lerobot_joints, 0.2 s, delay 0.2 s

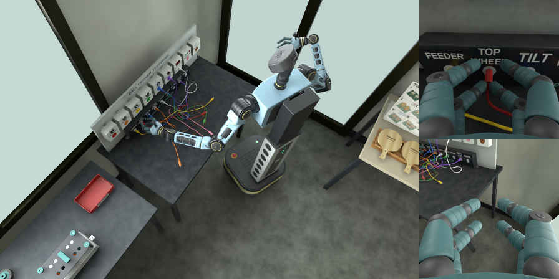R joints -19 39 48 118 105 -84 40, 402 -359 254, 58 70 -42, 77 -64 0, 22, tips 19 -19 131, 19 19 131, -19 19 131, -19 -19 131. L joints -9 30 38 75 84 -20 33, 469 677 64, 89 39 -26, 40 -92 0, 25, tips 19 22 131, 19 -19 131, -19 -10 132, -19 7 131. Torso joints 663. Base. Camera -543 888 1731, 37 -27 -89, -55 -83 3
{"right_j1.pos": -19.1, "right_j2.pos": 39.3, "right_j3.pos": 47.5, "right_j4.pos": 118.3, "right_j5.pos": 105.4, "right_j6.pos": -83.8, "right_j7.pos": 40.3, "right_grip.pos": 20, "right_thumb_x.pos": 18.6, "right_thumb_y.pos": -19.2, "right_thumb_z.pos": 131.0, "right_index_x.pos": 18.6, "right_index_y.pos": 19.1, "right_index_z.pos": 131.1, "right_middle_x.pos": -18.6, "right_middle_y.pos": 19.1, "right_middle_z.pos": 131.1, "right_ring_x.pos": -18.6, "right_ring_y.pos": -19.3, "right_ring_z.pos": 130.9, "left_j1.pos": -9.3, "left_j2.pos": 29.5, "left_j3.pos": 38.2, "left_j4.pos": 74.6, "left_j5.pos": 83.7, "left_j6.pos": -20.4, "left_j7.pos": 32.6, "left_grip.pos": 23, "left_thumb_x.pos": 18.6, "left_thumb_y.pos": 22.2, "left_thumb_z.pos": 130.7, "left_index_x.pos": 18.6, "left_index_y.pos": -19.4, "left_index_z.pos": 131.3, "left_middle_x.pos": -18.6, "left_middle_y.pos": -10.0, "left_middle_z.pos": 131.7, "left_ring_x.pos": -18.6, "left_ring_y.pos": 7.2, "left_ring_z.pos": 130.7, "t1.pos": 663.4, "forward.pos": 0.0, "left.pos": 0.0, "turn_left.pos": 0.0}

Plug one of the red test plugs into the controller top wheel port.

{"right_j1.pos": -19.0, "right_j2.pos": 39.4, "right_j3.pos": 47.3, "right_j4.pos": 118.2, "right_j5.pos": 105.3, "right_j6.pos": -83.7, "right_j7.pos": 40.4, "right_grip.pos": 20, "right_thumb_x.pos": 18.6, "right_thumb_y.pos": -19.1, "right_thumb_z.pos": 131.0, "right_index_x.pos": 18.6, "right_index_y.pos": 18.6, "right_index_z.pos": 131.2, "right_middle_x.pos": -18.6, "right_middle_y.pos": 19.0, "right_middle_z.pos": 131.2, "right_ring_x.pos": -18.6, "right_ring_y.pos": -19.2, "right_ring_z.pos": 130.9, "left_j1.pos": -10.4, "left_j2.pos": 28.8, "left_j3.pos": 38.9, "left_j4.pos": 76.2, "left_j5.pos": 84.2, "left_j6.pos": -20.3, "left_j7.pos": 32.1, "left_grip.pos": 25, "left_thumb_x.pos": 18.6, "left_thumb_y.pos": 22.4, "left_thumb_z.pos": 130.8, "left_index_x.pos": 18.6, "left_index_y.pos": -22.4, "left_index_z.pos": 130.3, "left_middle_x.pos": -18.6, "left_middle_y.pos": 6.2, "left_middle_z.pos": 124.9, "left_ring_x.pos": -18.6, "left_ring_y.pos": -8.1, "left_ring_z.pos": 123.9, "t1.pos": 663.3, "forward.pos": 0.1, "left.pos": 0.0, "turn_left.pos": 0.0}
